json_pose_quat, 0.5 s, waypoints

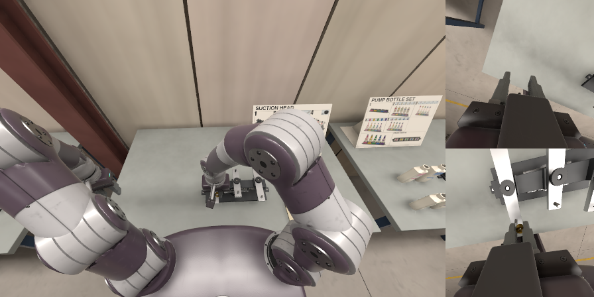R 286 7 157, 0 -2 -100, 0 -100 2, 16. L 297 415 189, -1 0 -100, 30 -96 0, 40. Base. Camera 17 -1 783, 63 -3 -78, -5 -100 0
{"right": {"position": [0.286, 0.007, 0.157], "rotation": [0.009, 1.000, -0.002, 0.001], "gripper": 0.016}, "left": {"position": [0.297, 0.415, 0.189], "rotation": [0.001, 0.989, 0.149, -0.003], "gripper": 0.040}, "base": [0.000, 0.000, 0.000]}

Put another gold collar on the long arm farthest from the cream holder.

{"right": {"position": [0.284, 0.019, 0.149], "rotation": [-0.002, 1.000, -0.001, -0.003], "gripper": 0.009}, "left": {"rotation": [0.001, 0.989, 0.147, -0.005]}, "base": [-0.001, 0.000, 0.000]}
